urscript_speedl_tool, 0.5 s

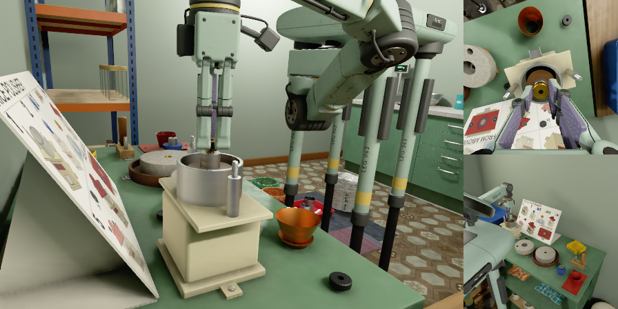R -25 85 427, 0 100 0, 18 0 -98, 28. Base. Camera 1135, 1 26 97, 100 -5 0

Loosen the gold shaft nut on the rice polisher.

speedl(in_tool([0.000, 0.000, 0.000, 0.00, 0.00, 1.06]), a=5)
rq_move(164)
set_base([0.000, 0.000, 0.000])
